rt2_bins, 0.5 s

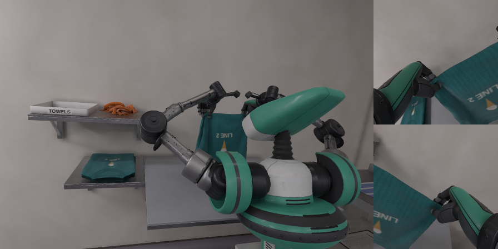R 519 -78 1209, 38 6 -92, 93 -2 38, 3, tips 15 41 123, 22 59 126, 4 60 125, -13 54 123, -27 55 109. L 516 136 1209, 40 -8 -91, -92 -3 -40, 0, tips 19 -43 123, 16 -60 126, 4 -55 125, -13 -50 122, -27 -52 109. Base. Camera -484 488 1354, 95 -23 -19, -22 -97 9

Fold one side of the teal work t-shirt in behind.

0 128 128 128 128 128 128 255 128 128 128 128 128 128 128 128 128 128 128 128 128 128 128 128 128 128 128 128 128 255 128 128 128 128 128 128 128 128 128 128 128 128 128 128 128 128 128 128
